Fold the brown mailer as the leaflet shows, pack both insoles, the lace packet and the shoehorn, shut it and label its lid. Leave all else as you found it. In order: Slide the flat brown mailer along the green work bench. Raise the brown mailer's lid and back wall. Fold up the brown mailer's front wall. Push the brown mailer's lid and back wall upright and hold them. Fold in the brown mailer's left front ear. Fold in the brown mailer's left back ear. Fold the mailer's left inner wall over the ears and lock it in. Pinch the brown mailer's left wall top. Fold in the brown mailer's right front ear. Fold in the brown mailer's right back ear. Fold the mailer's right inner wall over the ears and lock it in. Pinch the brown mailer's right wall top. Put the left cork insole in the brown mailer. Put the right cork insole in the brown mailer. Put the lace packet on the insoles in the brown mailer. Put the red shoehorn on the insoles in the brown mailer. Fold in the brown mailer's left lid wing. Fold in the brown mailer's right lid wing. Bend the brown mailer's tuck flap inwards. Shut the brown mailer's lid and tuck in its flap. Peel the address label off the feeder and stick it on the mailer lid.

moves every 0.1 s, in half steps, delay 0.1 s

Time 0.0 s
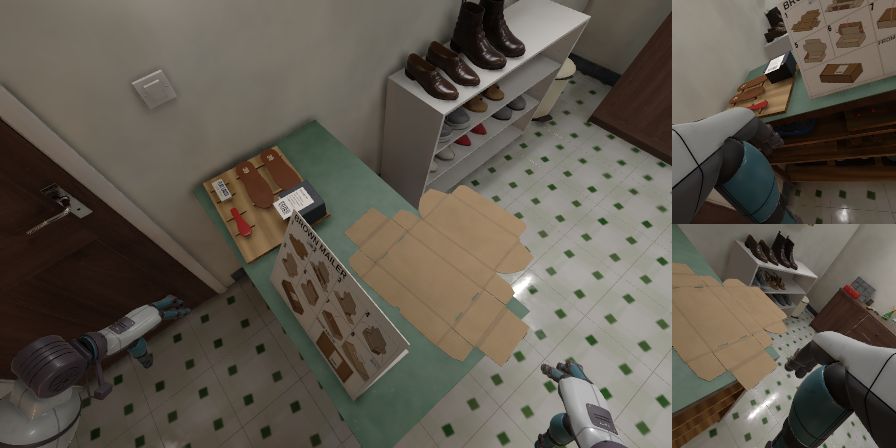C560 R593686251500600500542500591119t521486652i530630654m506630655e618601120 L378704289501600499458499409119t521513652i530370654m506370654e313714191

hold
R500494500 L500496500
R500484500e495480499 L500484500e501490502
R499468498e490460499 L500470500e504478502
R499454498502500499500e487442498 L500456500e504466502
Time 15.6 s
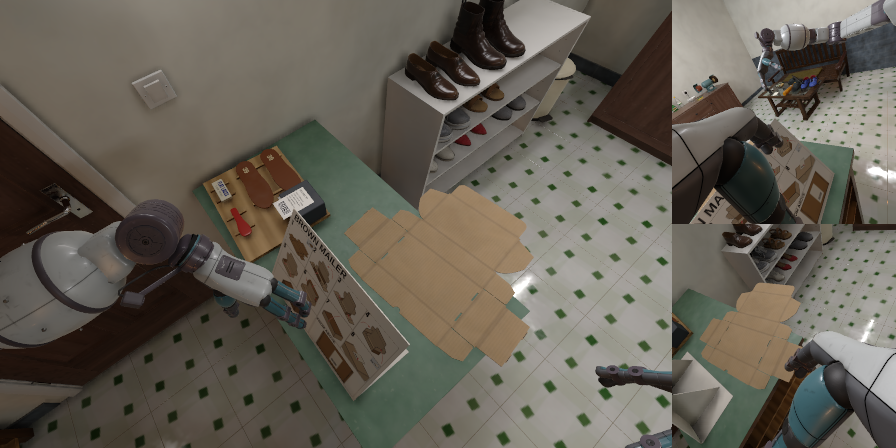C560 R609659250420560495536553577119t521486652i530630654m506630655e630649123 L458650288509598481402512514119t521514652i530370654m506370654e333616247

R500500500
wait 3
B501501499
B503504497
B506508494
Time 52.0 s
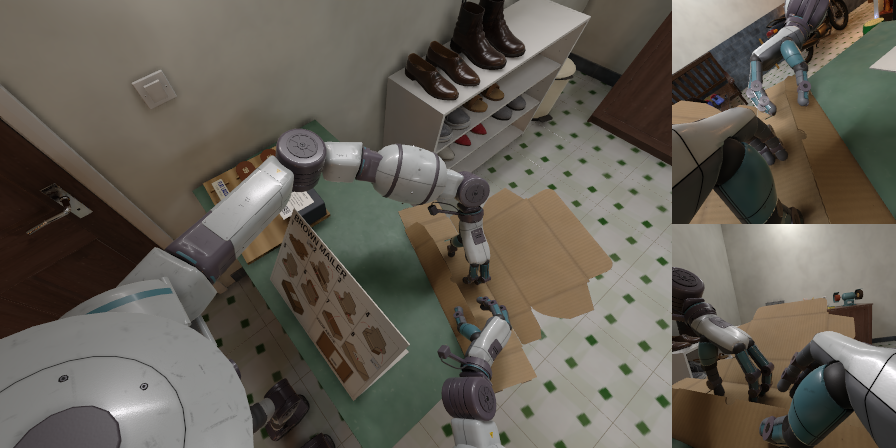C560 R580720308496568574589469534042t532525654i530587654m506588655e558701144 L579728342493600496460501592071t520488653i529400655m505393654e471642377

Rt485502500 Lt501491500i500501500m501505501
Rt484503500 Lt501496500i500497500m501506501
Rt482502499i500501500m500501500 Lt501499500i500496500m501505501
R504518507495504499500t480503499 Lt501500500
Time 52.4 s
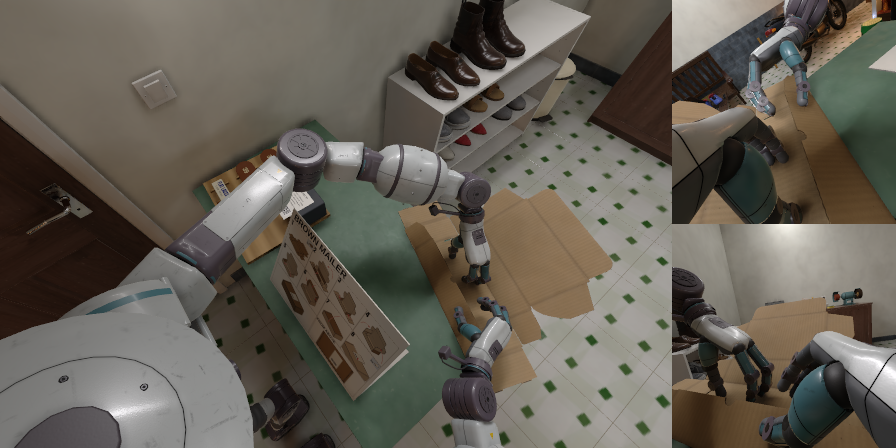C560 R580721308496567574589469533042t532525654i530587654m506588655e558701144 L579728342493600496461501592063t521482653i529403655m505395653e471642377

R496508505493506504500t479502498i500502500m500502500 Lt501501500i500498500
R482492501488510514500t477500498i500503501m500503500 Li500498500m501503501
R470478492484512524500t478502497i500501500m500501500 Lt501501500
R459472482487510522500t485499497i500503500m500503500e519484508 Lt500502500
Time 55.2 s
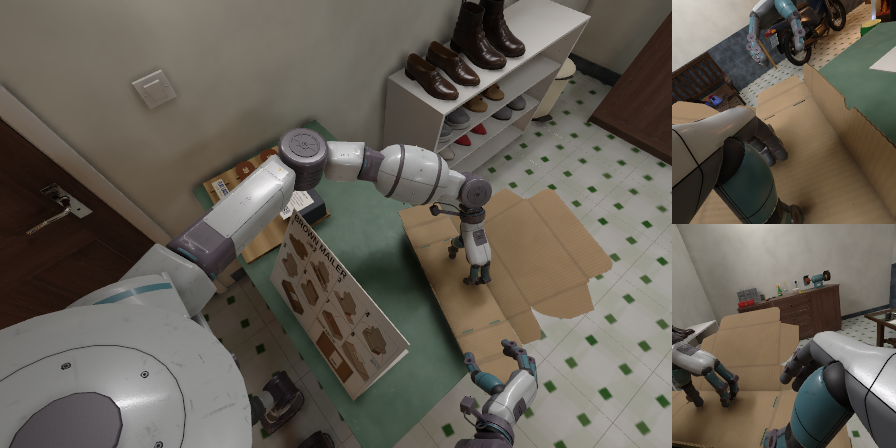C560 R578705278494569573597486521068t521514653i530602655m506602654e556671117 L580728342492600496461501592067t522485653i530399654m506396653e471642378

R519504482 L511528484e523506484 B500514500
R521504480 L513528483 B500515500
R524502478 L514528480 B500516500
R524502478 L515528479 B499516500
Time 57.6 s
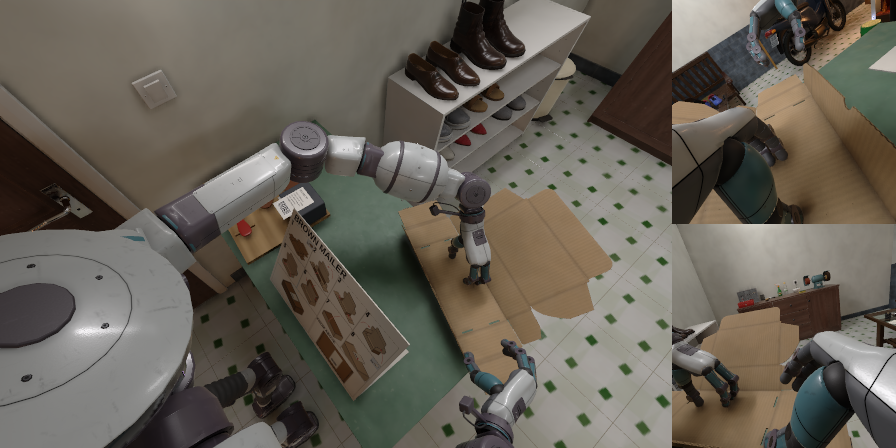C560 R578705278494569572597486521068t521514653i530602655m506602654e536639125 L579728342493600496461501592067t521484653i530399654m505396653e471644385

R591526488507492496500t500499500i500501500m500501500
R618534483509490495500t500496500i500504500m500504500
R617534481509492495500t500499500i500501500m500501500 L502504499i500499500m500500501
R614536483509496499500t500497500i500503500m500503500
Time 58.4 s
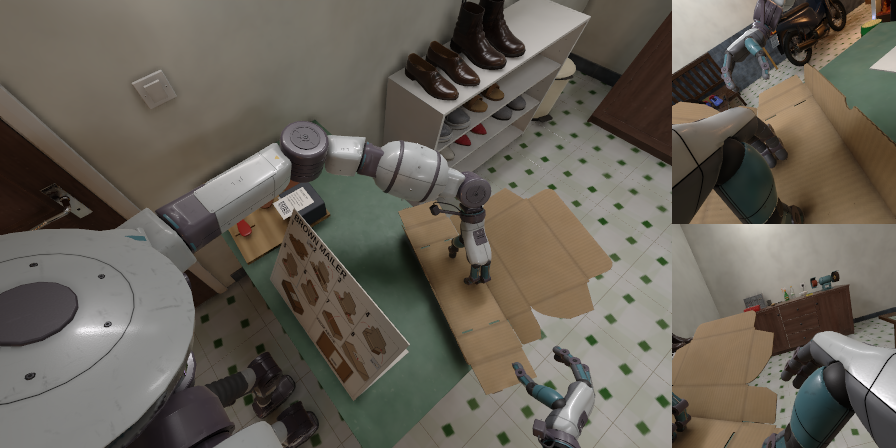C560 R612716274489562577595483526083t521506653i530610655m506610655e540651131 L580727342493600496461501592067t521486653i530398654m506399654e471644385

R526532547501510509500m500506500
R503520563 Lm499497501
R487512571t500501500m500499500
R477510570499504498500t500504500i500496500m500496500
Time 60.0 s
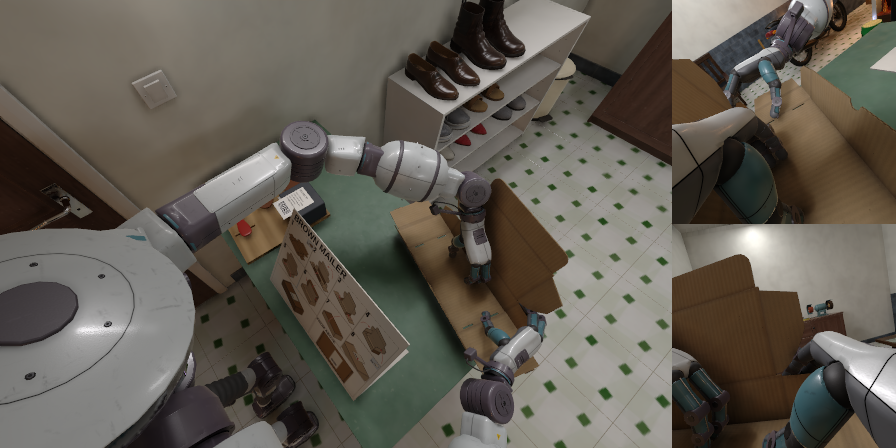C560 R600722306512557581592462514072t522512653i529605654m506604655e528701151 L580727342493600495461502592067t521486653i530398654m506399654e471644386

R489524502t500511499i501492500m500495499e463538508
R495528503t500497500i501502500m500502500e477524509 Lm500495501
R498532501i500504500e482520509
R498532501t499488501i500504501e484518508
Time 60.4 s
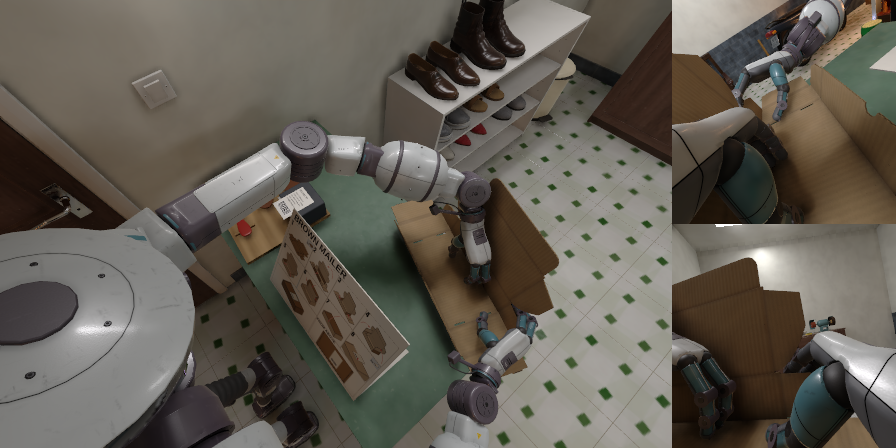C560 R597724306517554582588454512058t523522653i530601654m506600654e520709152 L580728342493600495461502592068t521486653i530398654m506397654e471644385

Rt496485500i500501500e488516507 Lm500497501
Rt492482501 L501506502m500498501
Rt490479500
Rt489477500i499497500 Lm500499501
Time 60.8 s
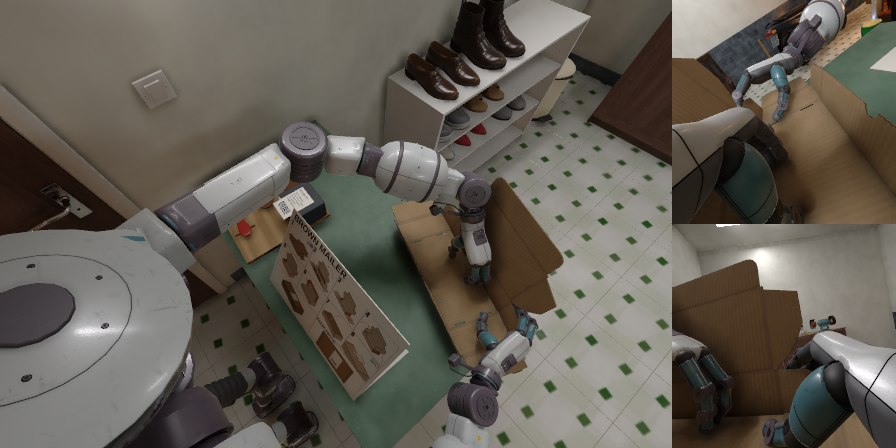C560 R597726305516554583588454513060t528524652i530606654m506603654e519709152 L580727342493600496461501592069t521486653i530398654m506396655e471644385

Rt488475500 L499506503
Rt487473499i499497500 L491502505500494504500m500500501
Rt486471498i500497500 L482498506501488506500
Rt484470498 L476496510501488506500m500501500
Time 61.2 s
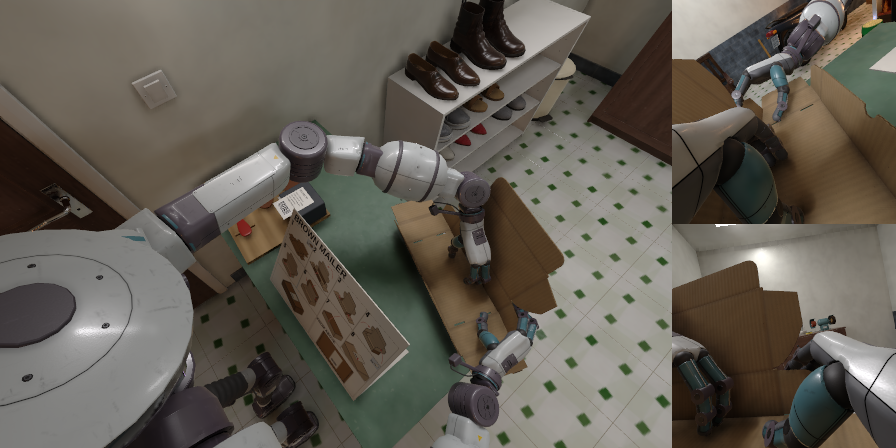C560 R597725305516554583588454513061t527523653i530605654m506603654e519709152 L579727342493600495460501592069t521486653i530398654m506395655e470644386

Rt483469497 L474498511500490504500m500502499
Rt489478499 L474500511m500502499e476486522
Rt494487500i500498500m500499500 L480506510e481490516
Rt495497501i500493500m500497500 L489512509
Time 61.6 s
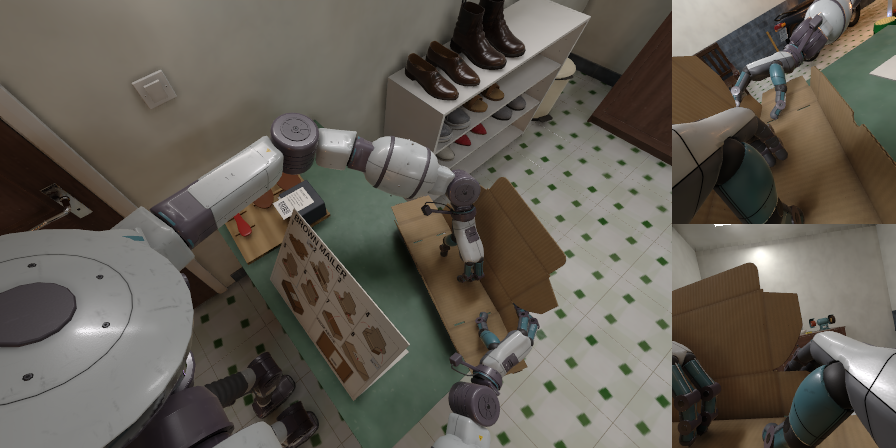C560 R598725305516554583588455512063t526521653i530604654m506603654e520708152 L573727343490599495454500589068t521486653i530398654m506397655e465641391

Rt496504500i500488499m500494499 L498520504
Rt495499501i500490500m500496500 L499526503
R501518509t494501500i500489500m500492500 L499530503
R502508511t494498500 L500530504
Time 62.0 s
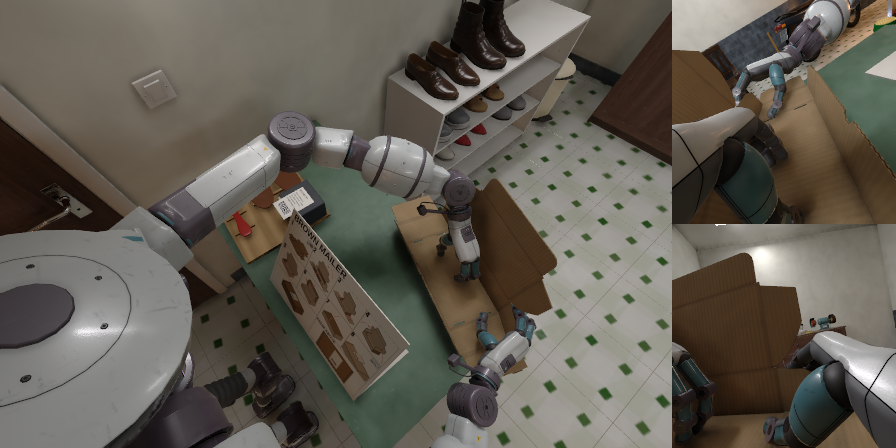C560 R596726305516554583588455513050t528527652i530597654m506598654e519709152 L572728344491599495454501589068t521486653i530398654m506398653e464642392

R502498511t494497500i500494500m500495500
R500488512t495495501i500497500
R497480514t496494501 Lm500499502
R487480522499498498500i500499500m500501500 Lt499500501m500499503
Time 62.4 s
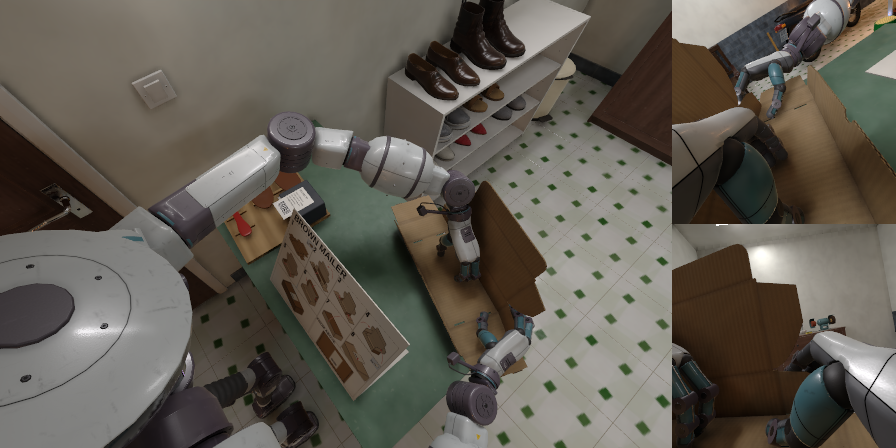C560 R596725306516554582588454513046t523526653i529592655m506592654e520709152 L572728344492600495454501589068t522486653i530398654m506398653e463642392

R481488530t499498500i501502500m500502500 Lm499499503
R478494534t500496500i502506500m500506500 Lt498500501m499498503
R479502531499496498500t500493500i503510500m500508501 Lt498497500m499494503
R483512522t500491500i503510500m500509501 Lt498494500m499491504
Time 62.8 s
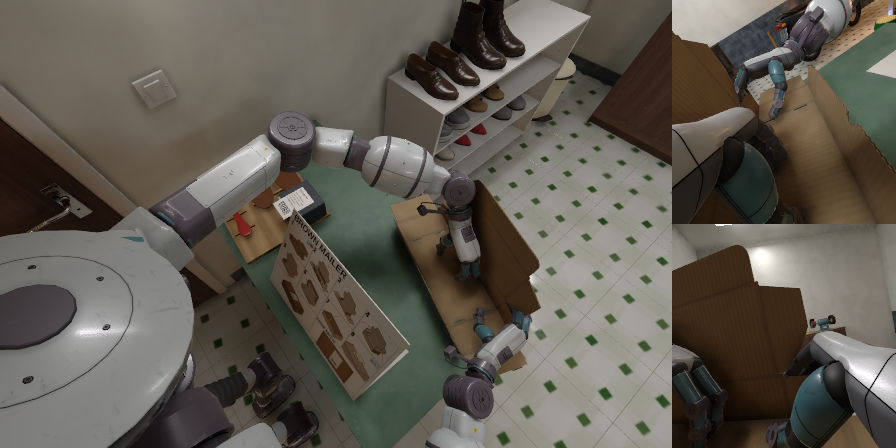C560 R594723309516554583588455512054t521521653i528597655m506595654e520710155 L573728344492600495453500588070t522492654i530398654m506404653e463642392

R488522514i504507500m500506500 Lt498492500m500488504
R491528512t499493500 Lt498491500m500486505
R493530511t497491500i505500500 Lt499490500m500484505
R496528512t495488500i504497500 Lt499490499m500482504
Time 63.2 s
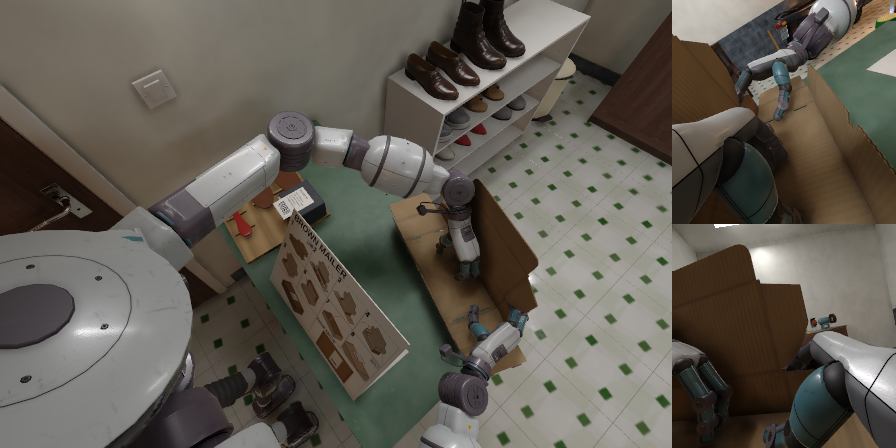C560 R592725310516553583589455512066t525521653i529609654m506603655e518713156 L572728345492600496453500588069t521491654i530398654m505406653e463641392

Rt492485500i503494500 L498530497m501481504
R498524513t490482500i501493501 Lt500493499m501479504
Rt489480500i501492501 Lt501495500m501478504
Rt488479500i500491501 Lt501497500m501476504
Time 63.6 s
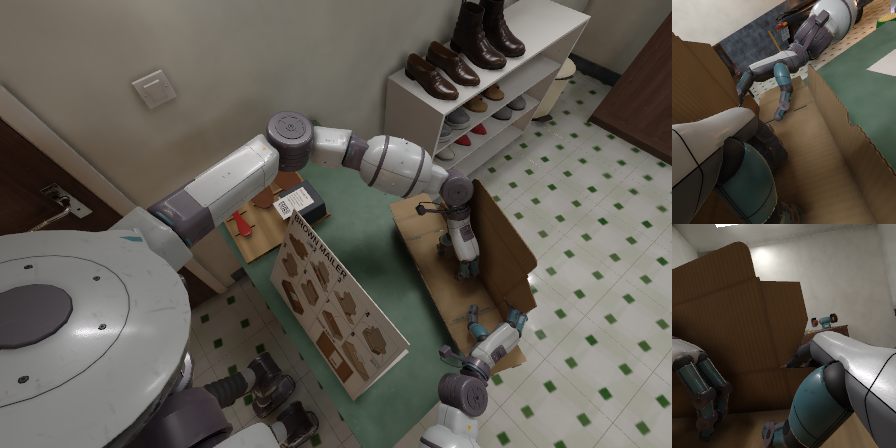C560 R592725310515553583588455513064t528522653i531610654m506604654e517713156 L572728345493600495453501588062t520484653i530398654m505405653e463642393

Rt486477499i500491501 Lm501476504
Rt485476499i500491501 Lt502499500m501476503
Rt484475498i501492500 Lm501475503
Rt483474498i501492500 Lt502500501m501476503
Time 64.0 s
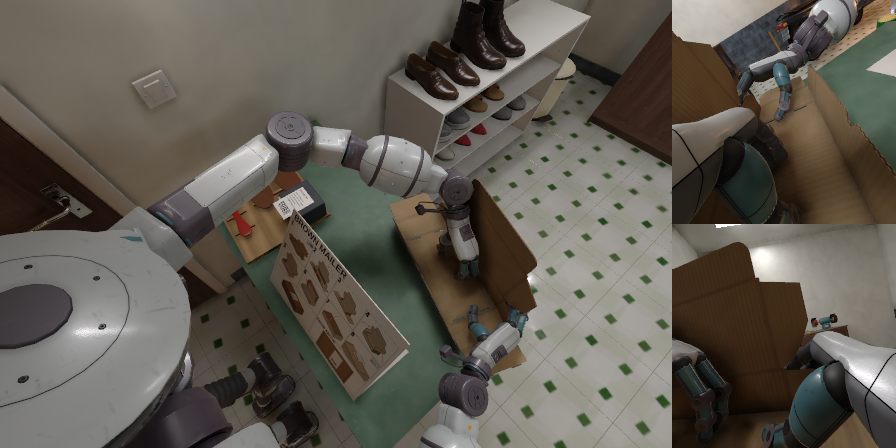C560 R592725310515553584588455512064t527520653i530606655m506604654e518713156 L572728345493600495453501588063t520483653i530398654m506401654e463642393

Rt482472497i501492500 Lm500478503
Rt481472496 Lt503500501
Rt481471496 Lt503501501m500481503
Rt480471495 Lm500482503e508524490
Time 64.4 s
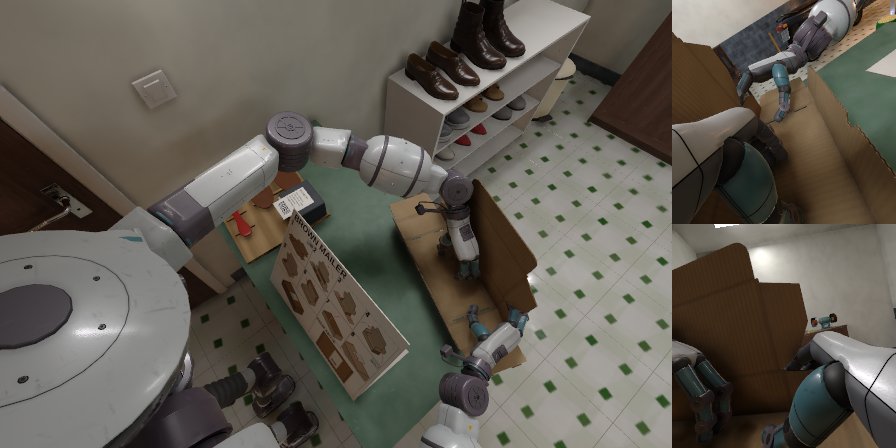C560 R593725310515553584589455512064t526518653i530603654m506604654e518713156 L572728345493600495453501588067t520484653i530398654m506395654e463642393

Rt480472495 Lt504502500m499483503e501546490
Rt479472495i501495500 Lm499484502e497560490
Rt479472495 L499532498t503502499m499485502e497564488
Rt478473494 Lm499486502e498564485
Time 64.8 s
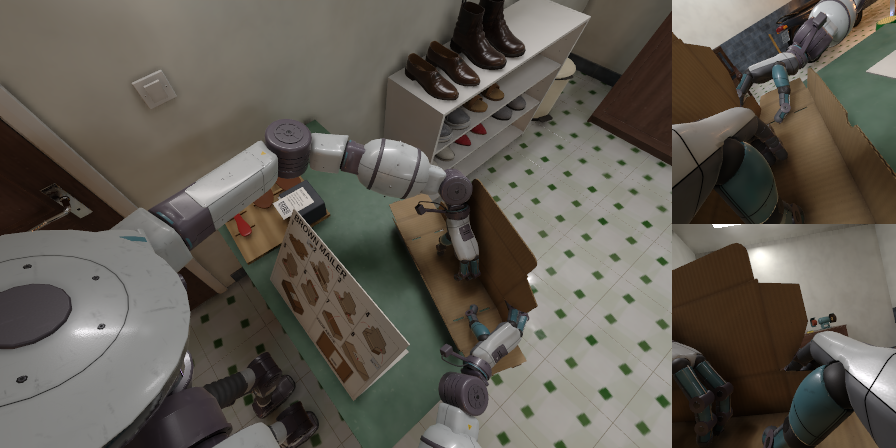C560 R593724310515552584589456511065t525518652i530602654m506604654e517713156 L572727344493600494453502588069t522485653i530398654m506394655e461648393

Rt478475495i501496501 Lt501502500m500487502e499564482
Rt478477495 Lm500488502e503556482
Rt479482496i502496501 Lm500489502
Ri502496500 Lt500502500m500490502
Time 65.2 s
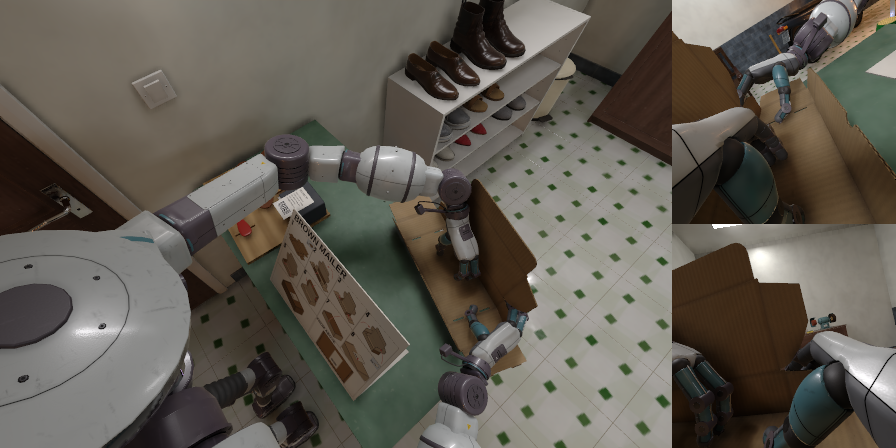C560 R592725311515552584589456511066t524517652i529603655m506604654e517714157 L572727344493600494453503588070t523486653i530398654m506393655e458659392

Rt479485496 L502532499t500502500
Rt478484496 Lt499502500m500491502
Rt478484496i502495500 L500532500m500492502
Rt478485496
Lm500493502
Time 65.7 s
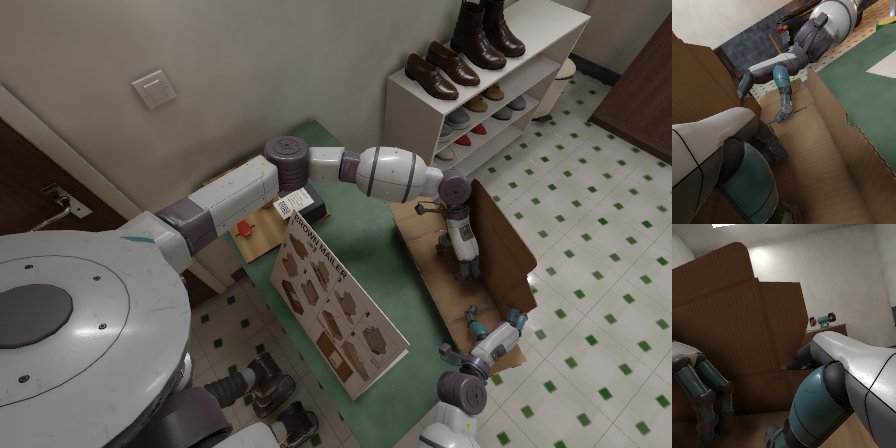C560 R592725311515552584589456511065t524518650i529604655m506604654e517714157 L572728344493600494453502588070t523486653i530398654m506394655e458660391

R500526504 Lt498502501m500494503
R501526502t478485497i502494500 L498524501m500495503
R503526501 L497512502m500493502
R503524501 L492492507502498508500t499499499m501502500
R503524501 L490468511502496508500t500494499i500505500m501504499
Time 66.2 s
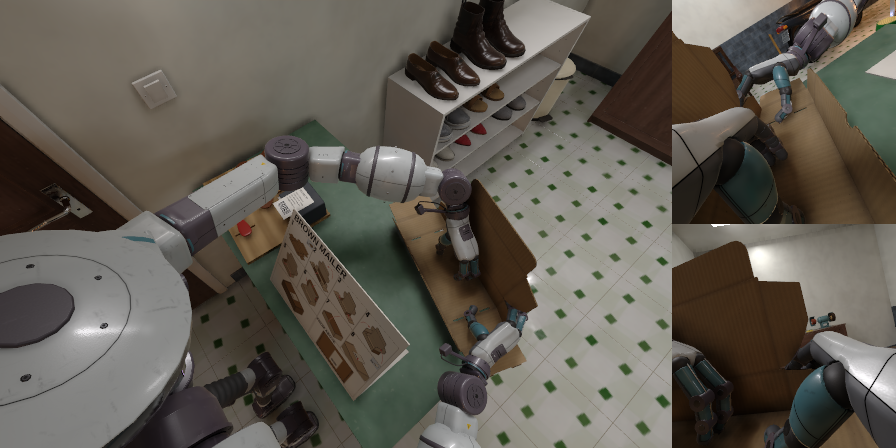C560 R592725311515552584589456511065t524518650i530603654m506604654e517714156 L572727344493600494453502588072t521488654i530398654m505393656e458660392

L485448525498486508500t501487499i500509500m501508498
L478444541494474510500t502478498i500516499m500510498
Rt477487497 L471452552493464511500t500501500i500499500m500501500e446470542
Ri501497501 L469454558492462510500t499506500i500496500m500504500e440468543
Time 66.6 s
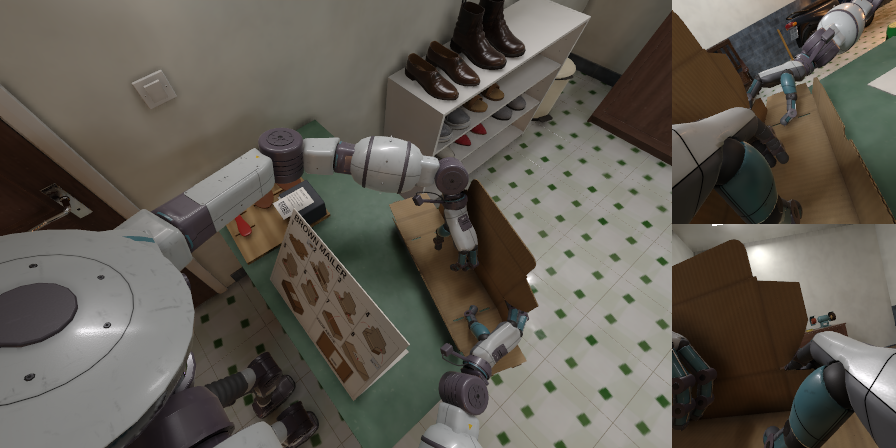C560 R593725311515553584589457511066t525517650i530602654m506604654e518713156 L568719349488599492445500583050t522474653i530408654m506400654e453656396

Ri501498501 L468458556492460510500t499509501e436472541
L466466553489462509500m500503500e434480537
L467472546488462507500
Ri501497500 L465482542487462505500
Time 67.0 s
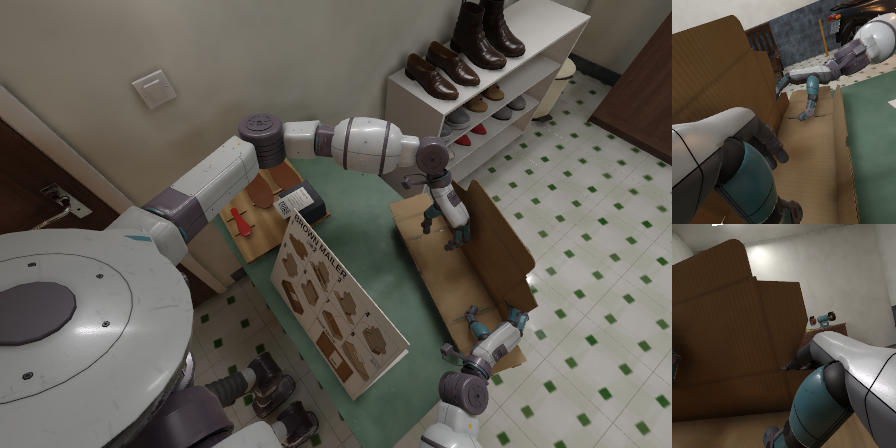C560 R593725311515553584589457511067t525516650i530603655m506604654e518713156 L561709359486597483424500565056t521480653i530404654m506404654e441650404

L463490536487462505500
Rt476487497 L461498533484462505500
L459500529484462505500e421496524
L459502529484460505500e420492522
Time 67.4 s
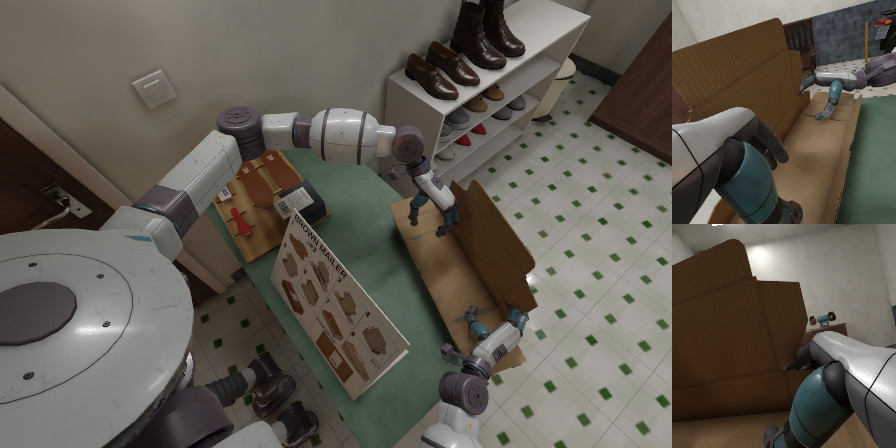C560 R593725311515553584589457511066t525516650i530603655m506604654e518713156 L553706366488595471410502543056t521481653i530404654m506404654e426649410

Ri500498499 L459500529485462502500e421490519
L459502529485462502500
L459500529485462502500
L459502529484462505500
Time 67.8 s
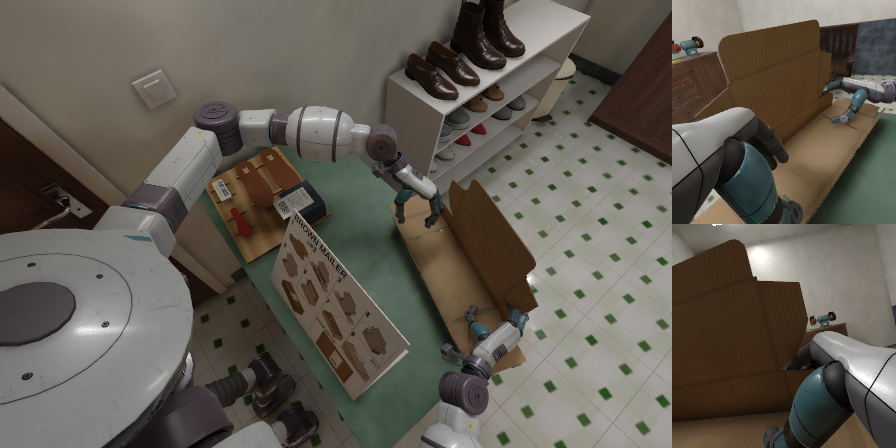C560 R593725311515553584589457512066t524517650i530602654m506604654e518713156 L545705371496591459401503517056t521481653i530404654m506404654e410647414

L458502527484462505500
Ri501499501 L461502528486462504500
L466518525487466501500
L474540523488470500500e452500501
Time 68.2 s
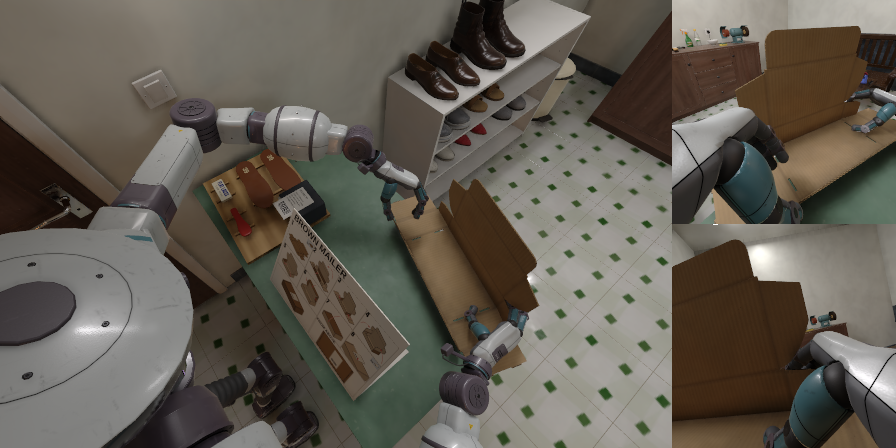C560 R593725311514553584589457512066t524517650i529603654m506604654e518712156 L537705376506586450401501489056t521481653i530404654m506404654e395645416

Rt476487496 L482570520491474501500e468512498
Ri502497500 L491586520493480500500e484522496
Re495502499 L495576515496486500500
L500540507
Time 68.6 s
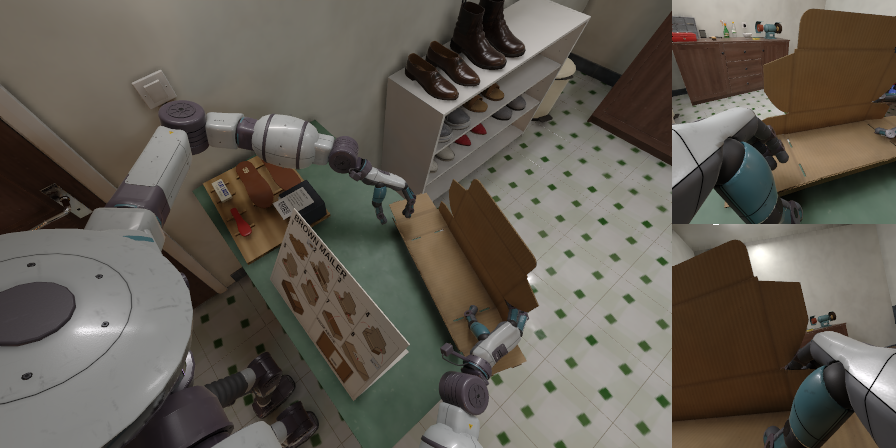C560 R593725311515553584589457512067t524517649i530604655m506604654e518713156 L533716380516583446404500471056t521481653i530404654m506404654e387647416

L503508501500498500500
Rt475487497
hold
hold
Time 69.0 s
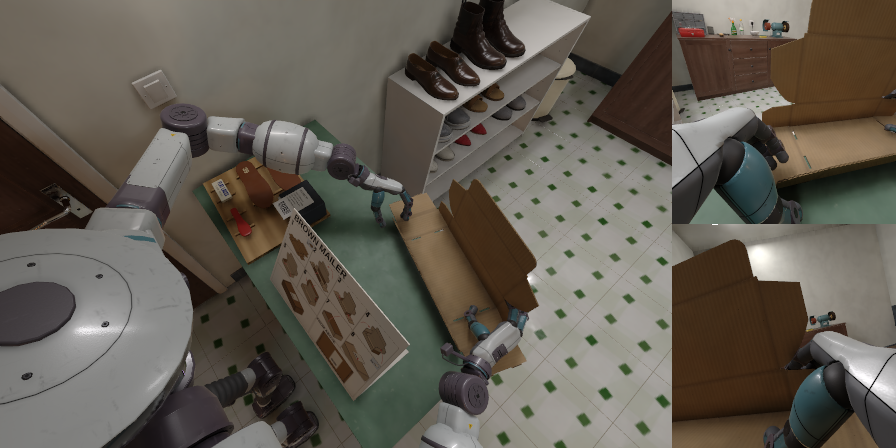C560 R593725311515553584590457511067t524516650i530604655m506604654e518712156 L532720381518582446405499468056t521481653i530404654m506404654e387649415

hold
Ri501497500 L504504502
L507506503
hold
hold
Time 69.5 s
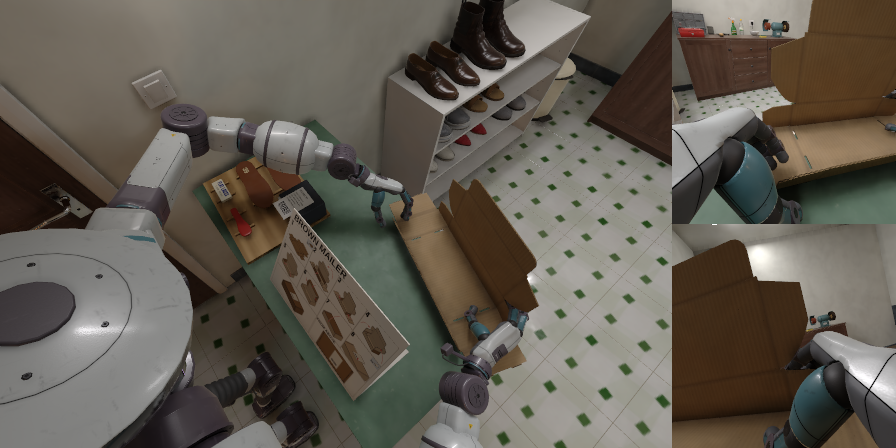C560 R593725311515553584590457512067t524516650i530603654m506604654e518712156 L533721381518582446405499468056t521481653i530404654m506404654e387649415

hold
L528508509500496500500
R503524501 L558512514500492500500
L576512518
R505524501t475488496 L576506515
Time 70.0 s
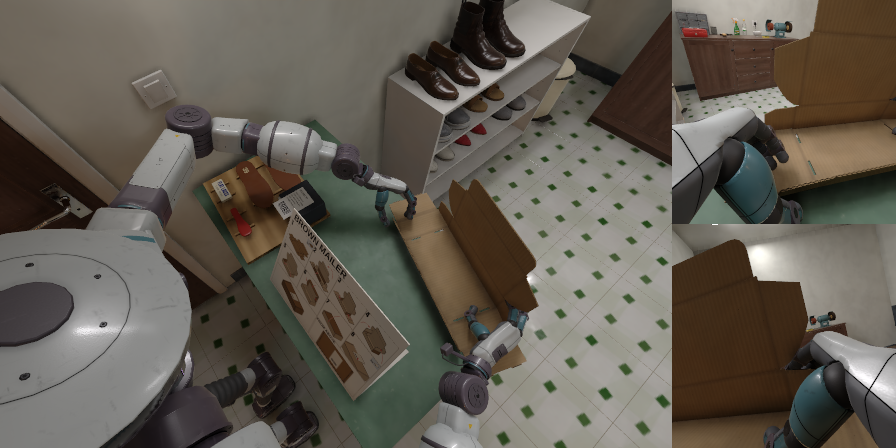C560 R593725311515553584589457511067t524516650i530603654m506604654e518712156 L537722382519582446406499466056t521481653i530404654m506404654e392650415

R505524501i501499501 L570504505
R507524500 L565504492e561502494
Rt475489496 L557504475e557498494
Ri501498500 L552502462t500498499e550496494
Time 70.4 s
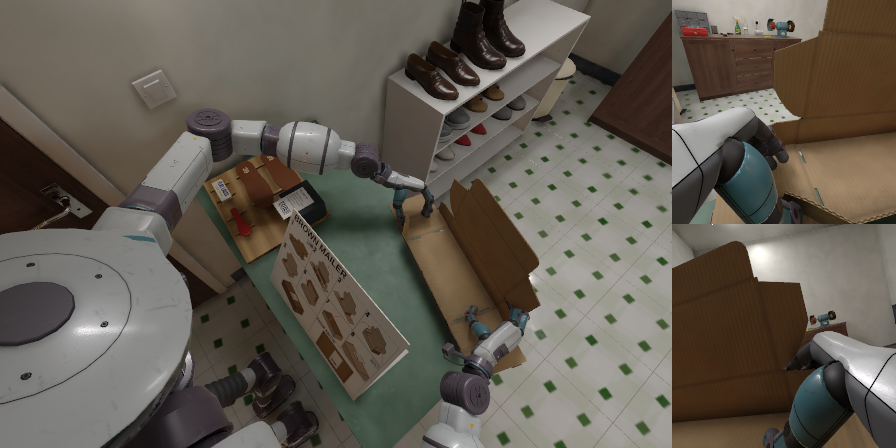C560 R593725311514553584590457512069t524514649i530604655m506604654e519712156 L551722383519582446406499465057t521482653i530404654m506404654e405653414

R503526501t475489497 L537504452e536498495
L525504448t501498500e526498496
Rt474489497 L513504443e517498497
L508504444e512500497
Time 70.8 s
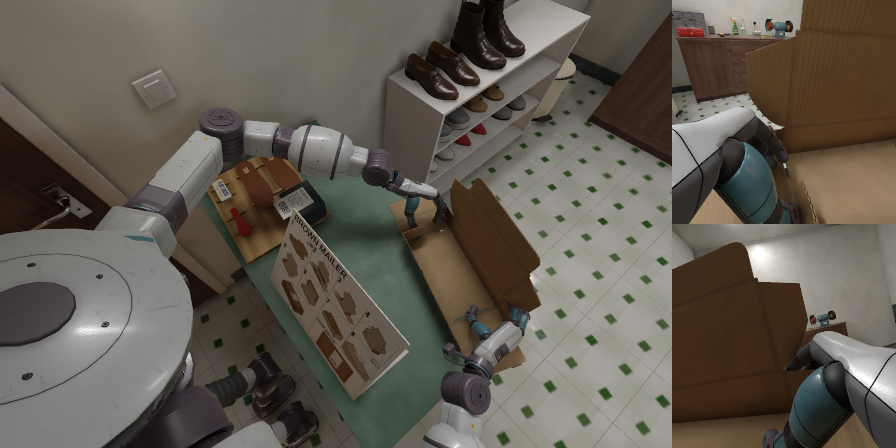C560 R593725311514553584590457512069t524513650i530603655m506604654e520712156 L558722375519582446406499465056t521480653i530404654m506404654e413652413

Rt474490496 L507502456e508500498
Ri502499499 L504504476
L503502521
L498504567t501501500
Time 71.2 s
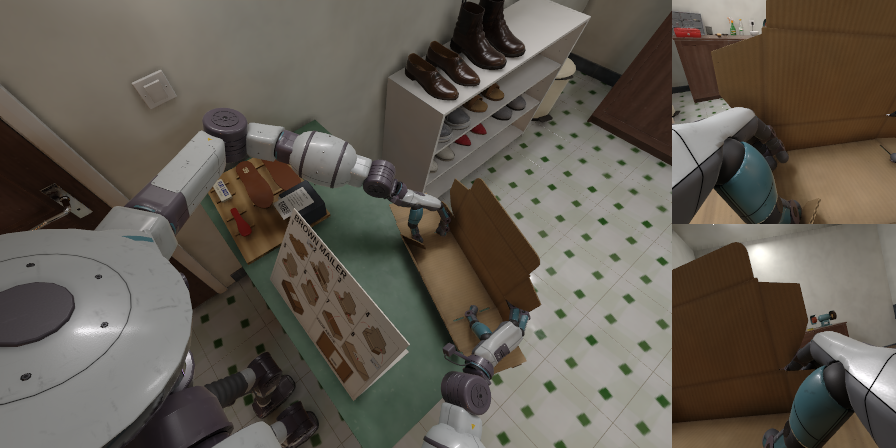C560 R593725311514553584590457512069t524514650i530603655m506604654e520711156 L559722366520582447406500465054t521478653i530404654m506404654e415652412

L482502595498502501500t501502500
Ri501500500 L466502599498506501500t500502500
L471502604e461506505
Ri501500501 L490500604500504500500
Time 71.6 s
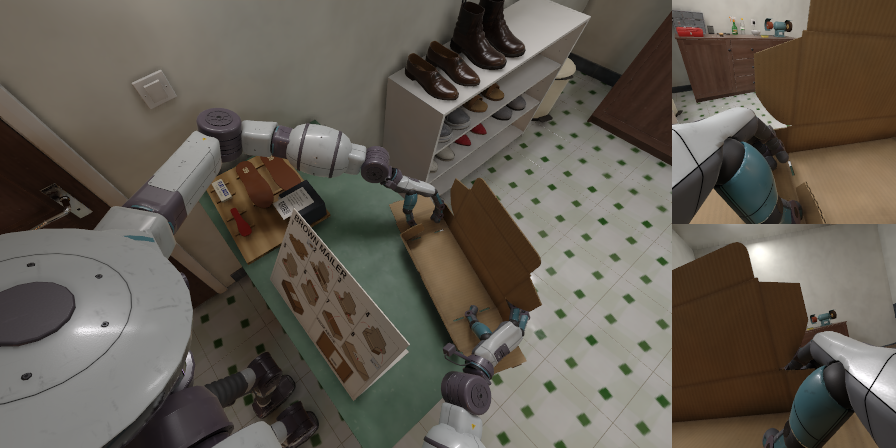C560 R593725311514553584590458512069t524514650i530603654m506604654e520711156 L556722381518582446406499467056t522480653i530404654m506404654e409653413

L525496597
L551500581
L571500548
L572502515e571506483
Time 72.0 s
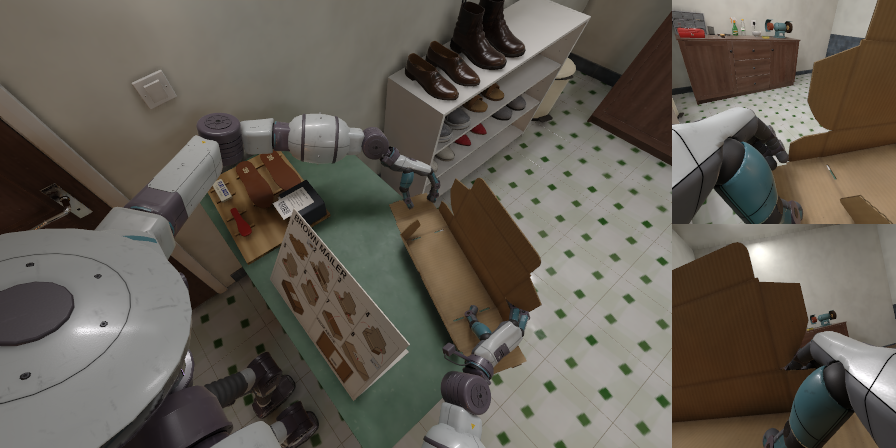C560 R593725311514553584590457512069t524514650i530604655m506604654e520711156 L558721400517582445405499469056t522480653i530404654m506404654e412656412

L554502473e548494490
L525502448m500499500e516486500
Rt473490496i502498500 L489504443e480484510
L463506454t499502500i500498500m500498500e457486514
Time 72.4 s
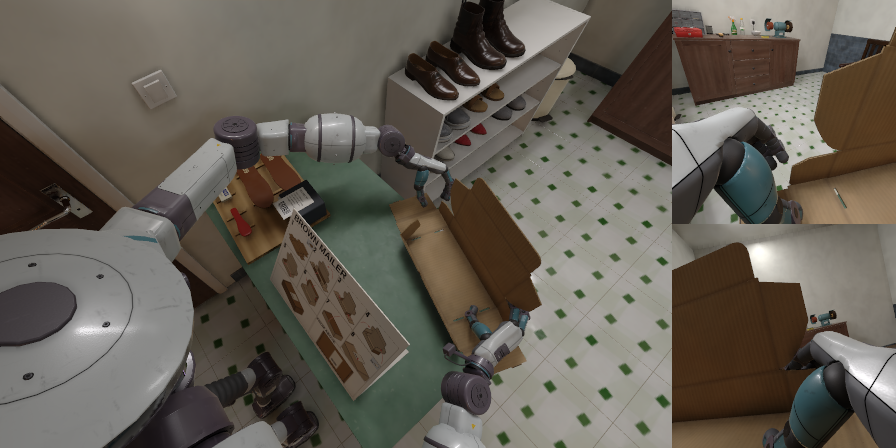C560 R593725311514553584590458512070t524514650i530604655m506604654e520711156 L568721397517582445405499469056t522480653i530404654m506404654e422656410

L450510463e448488515
L453508460e452488513
L466510451t500505500i500496500m500496500e466488509
L478510443t500502500i500498500m500498500
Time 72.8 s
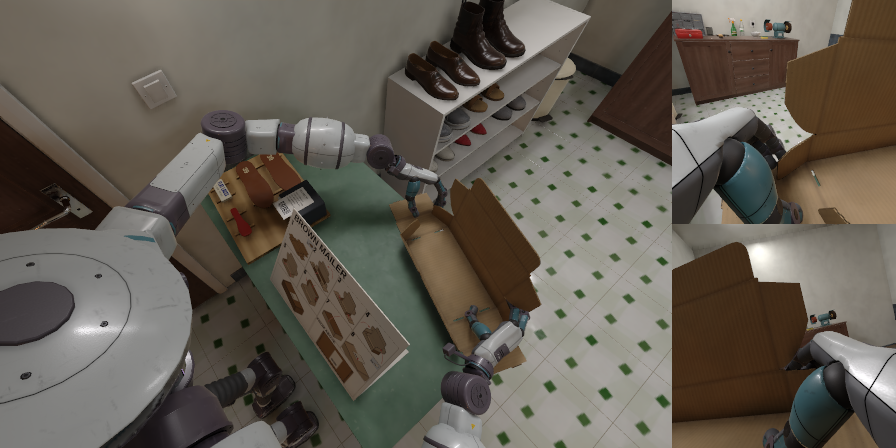C560 R593725311514553584590457512069t524514650i530603655m506604654e520711156 L559721389518582446405500468060t521482653i530401654m506402654e413653413

L496506442t500505500i501495500m500496500
L507506445t500501500i501498501m500499500
L518504448t500504500i501495501m500496500
L524504451t501502500i501498500m500499500e526494496
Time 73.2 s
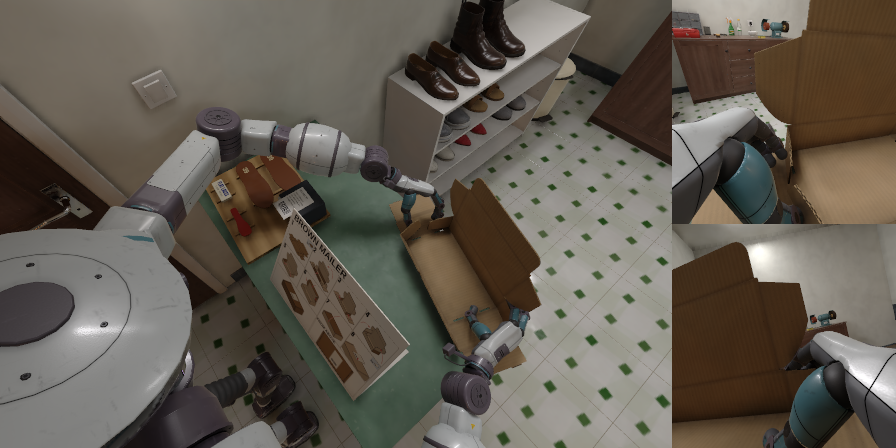C560 R593725311514553584590457512069t524514650i530603655m506604654e520711156 L556722378518582446405500468068t521486653i530397654m506398654e411652413

L527504451t501506500i500495500m500496500e532494495
L528502453t501504500i500497500m500498500e534496494
L523504461t501507500i500493500m500495500e526500494
L519504470t501510500i500491499m500493500e520500495
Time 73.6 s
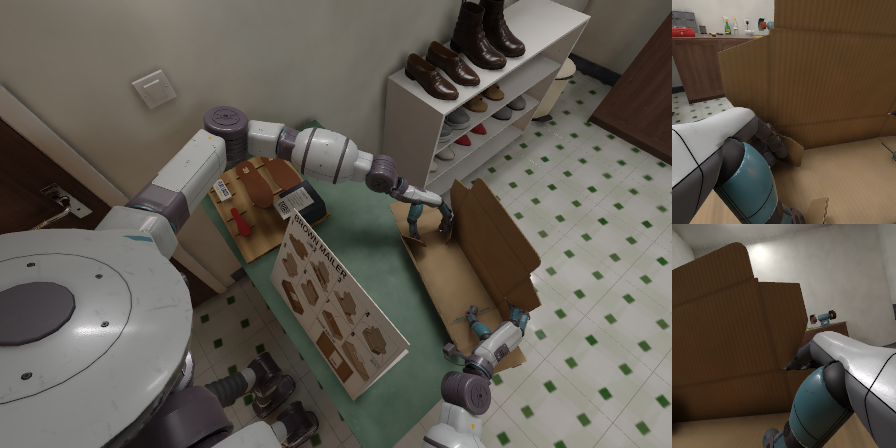C560 R593725311514553584590458512069t524514650i530603655m506604654e520711156 L560722368517582446405499468076t521490653i530393655m506395654e417651412

Rt472490496 Lt502511500i500490499m500491500
L507502500t501498500i500499500m501502500
L493498539t500494500i500508500
Ri502497500 L480496580t500489500i500513500m501506500
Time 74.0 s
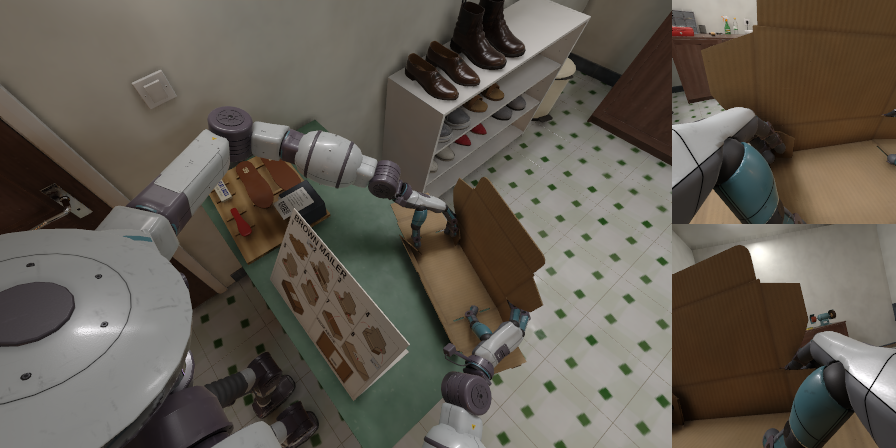C560 R594725311514553584590458512070t524514650i530605655m506604654e520711156 L562722365518582446405499468091t522498653i530384654m505390654e419651412

L471498611t499490500i500512500m500507500
L472502617497502499500t500489500i500510500m500509500e456516505
L478506618495502496500t500490500i500510500m500510500e463526501
L481510616494504494500t500490500i500511500m500511500e472536496
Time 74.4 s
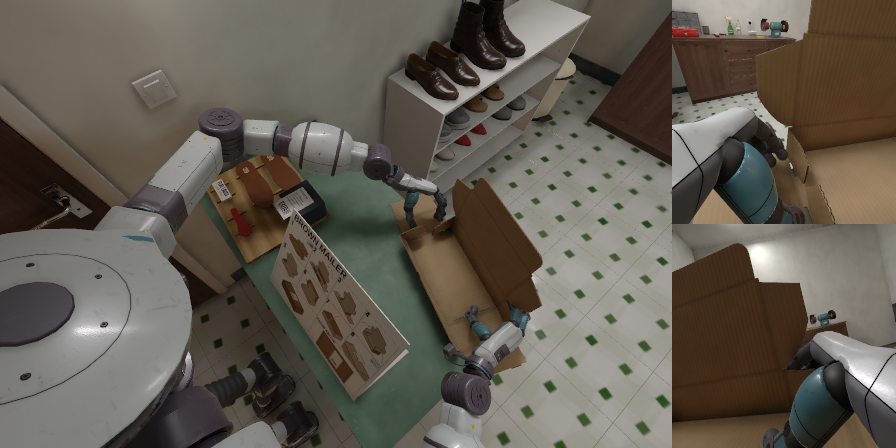C560 R593725311514553584590458512069t524514650i530603654m506604654e519712156 L557721383518582445405499469065t521485653i530400655m506399654e411652413

L482512618494504494500t500491500i500511500m500511500
L485512619494504494500t500491500i500511500m500511500
L486514618494504494500t500491500i500510500m500510500
L489514609494504494500t500490500i500511500m500510500
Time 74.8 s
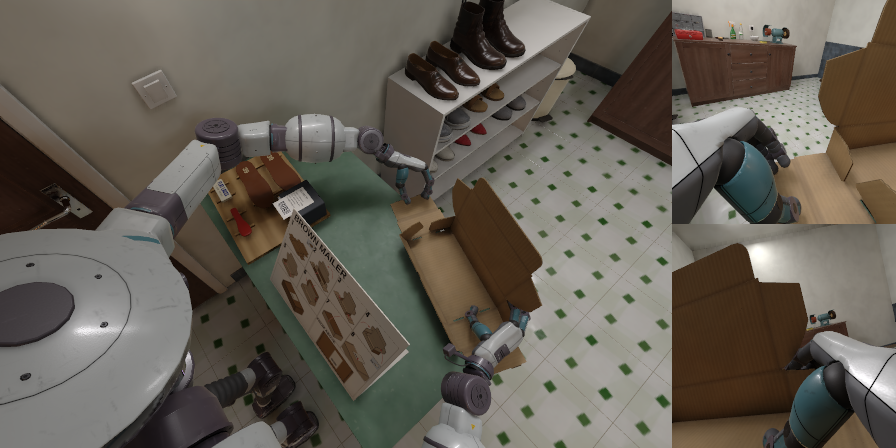C560 R593725311514553584590458512069t524514650i530603654m506604654e519711156 L553722406519579441404502471039t522473653i530414655m506414654e407660412

L492508572t500490500i500505500m500505500e515514494
Lt500496500i500504500m500504500
Lt500496500
Lt500498499i500502499
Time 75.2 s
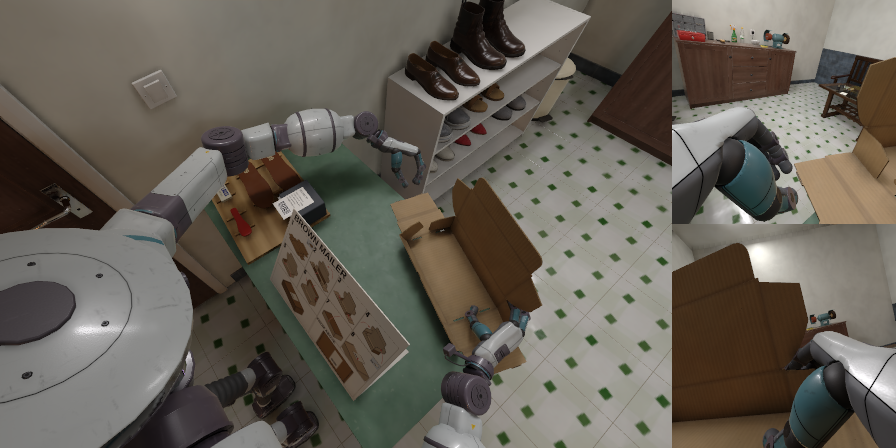C560 R594725311514553584590458512069t524514650i530603654m506604654e519711156 L551723421521576439404504473019t522462653i530423655m506422655e410664410

L504504502t500491498i500506499m500503499
L504518502500500500500t500499500i500501500m500501500
R504524502 L507540500497502499500t500496499i500502499m500502499
L510558497t499503501i500497501m500499501
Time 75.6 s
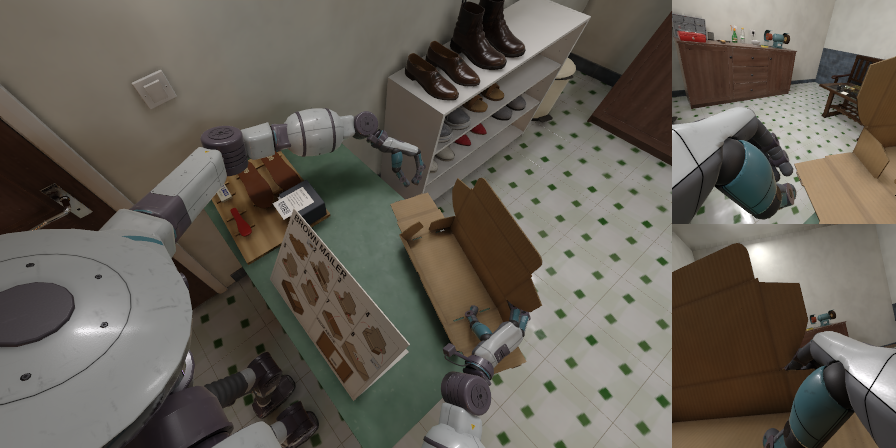C560 R593725311514553584590458512069t524514650i530603654m506604654e519712156 L551724420521577439404505473010t522457652i530427654m506425654e410665410

L510562494495502499500
R504524502t472491495 L511556484t500504501i500496501m500498500
L513546467i500498500e508520490
L513518460t500503500i500497500m500497500e496500500
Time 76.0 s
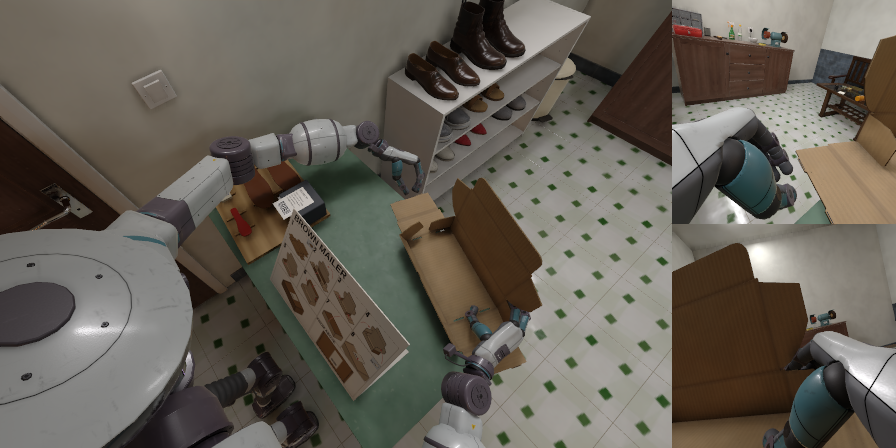C560 R594725311514553584590458512069t524514650i530603654m506604654e520711156 L552735419520574436403505474015t521460653i530424655m506424655e414672406

Rt471490495 L506484466t500504500i500496500m500496500e483484510
Rt471490496 L497456476t500503500i500498500m500497500e473474516
R504524502t472492496 L490446471503502501500t500505500i500495500m500495500e467466520
Rt471490496 L486446462506502499500t500503500i501497500m500498500e461462521
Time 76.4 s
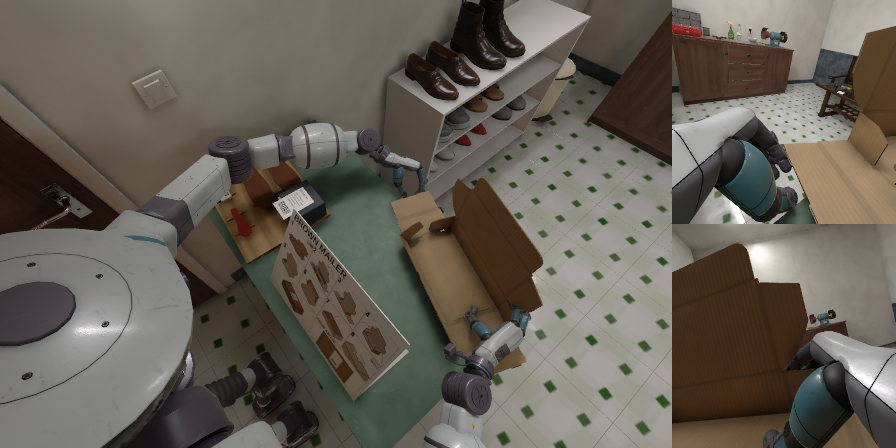C560 R594725311514553584590458512070t524513649i530603654m506604654e520711156 L553733412521575437404505474023t521463653i529420655m506420654e411670408

L482448455509504499500t501509501i501494500m500495500
Rt471491495i502500500 L482450450511504498500t500503500i501497500m500498500
L484452446513502499500t500505500i500495500m500495500
L487454443514502496500t500502500i500498500m500498500
